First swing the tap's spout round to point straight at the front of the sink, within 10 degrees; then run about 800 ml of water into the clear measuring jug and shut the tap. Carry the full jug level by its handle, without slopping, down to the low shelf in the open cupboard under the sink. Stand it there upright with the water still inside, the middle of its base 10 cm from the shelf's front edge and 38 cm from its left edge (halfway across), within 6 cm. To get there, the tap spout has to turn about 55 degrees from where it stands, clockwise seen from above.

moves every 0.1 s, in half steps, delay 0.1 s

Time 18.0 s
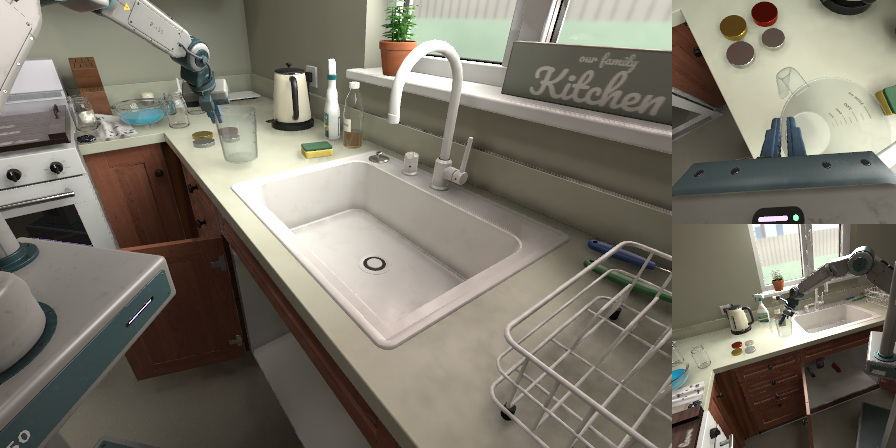C532 R417566504497582558599494514007e397485391

R560488433500486500500
R570494422500486500500
R575498417500484500500
R577500416500484500500
R575500417500484500500
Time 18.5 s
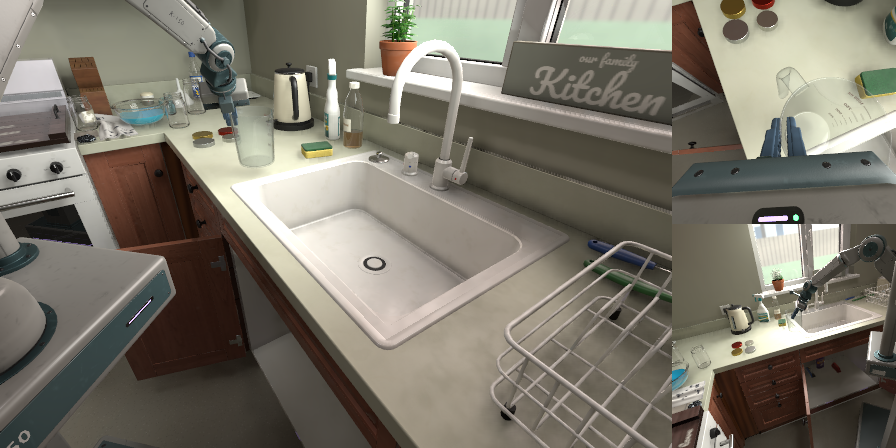C532 R435565484489582557596494527007e414476378

R575498415500484500500
R575498415500484500500
R577498416500484500500
R577500416500484500500
R575500417500484500500
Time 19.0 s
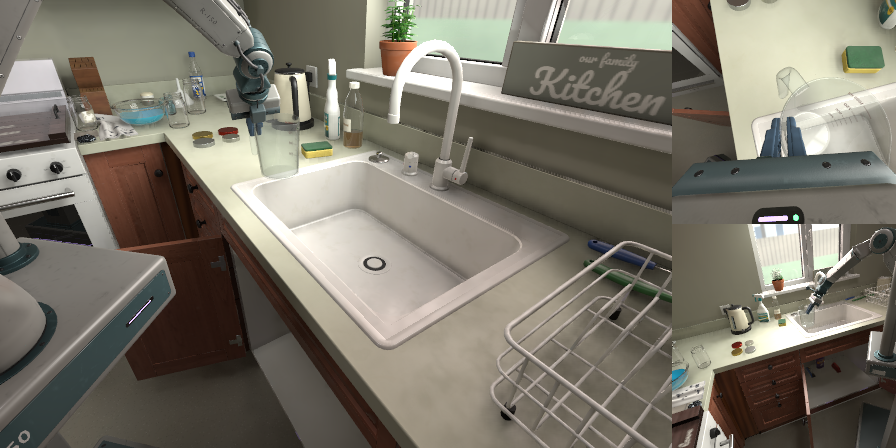C532 R455565462481581555591494541007e427472365

R578504418500484500500
R581510426500484498500
R587522434500486498500
R590534444500486500500
R590546456500488500500
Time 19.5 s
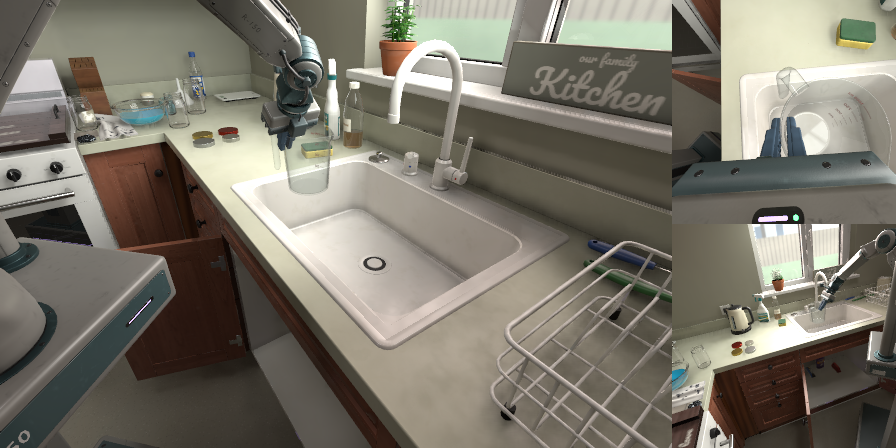C532 R477570443474582551584494553007e441476359

R591556467500488500500
R591560475500488500500
R591562477500488500500
R591564477501490498500
R591564477501490498500
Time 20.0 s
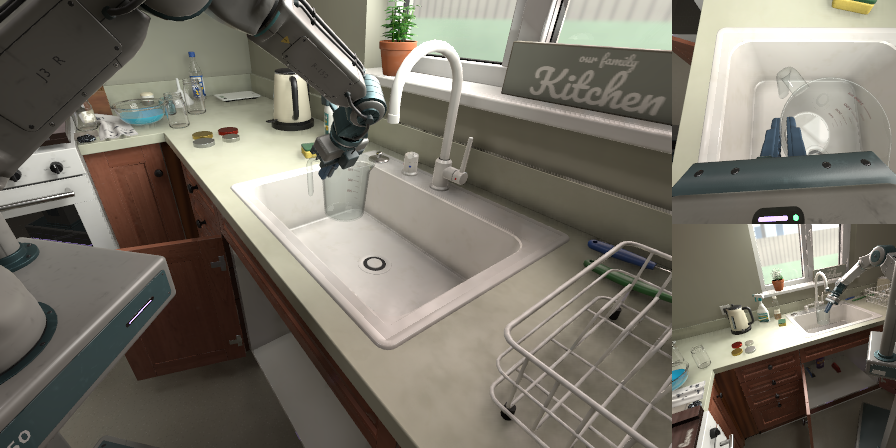C532 R501585436468582548578494562007e459494361

R589564477502490500500
R585566478500490500500
R570566484500492500500
R553564488500494498500
R529566493
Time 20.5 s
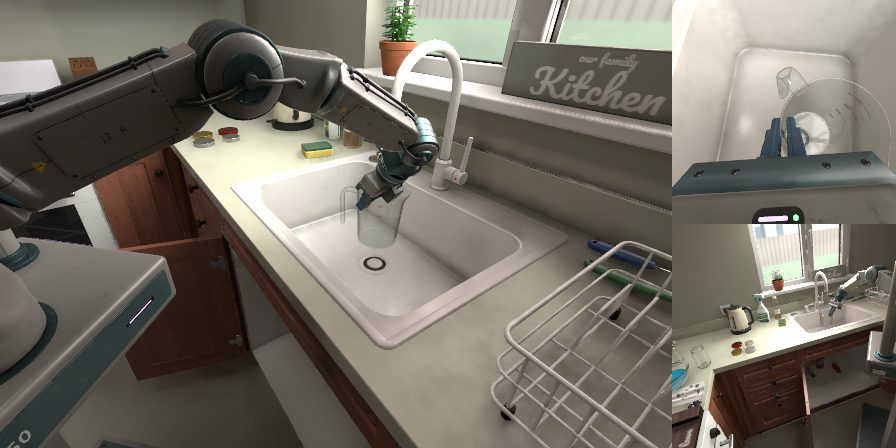C532 R520603431464582545573495569007e472520363

R514566497
R504552499502500500500
R500534500
R500514498
R500504498
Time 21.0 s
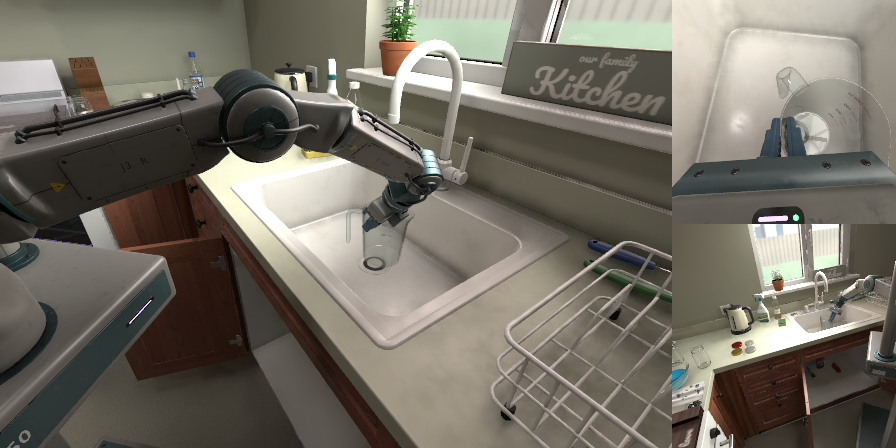C532 R522615431464582545572494569007e475530363

hold
hold
R500502500
R500506500
R500510500
R500510500
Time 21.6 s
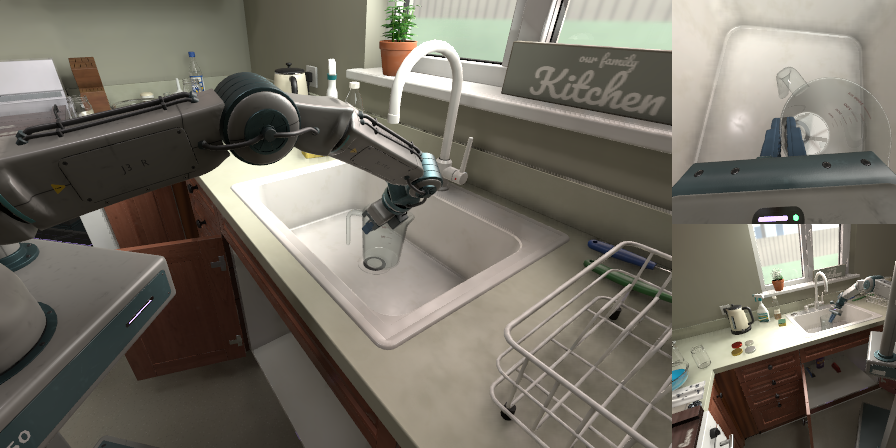C532 R522616431464582545572494569007e475531363

R500510500
R500510500
R500498500
hold
hold
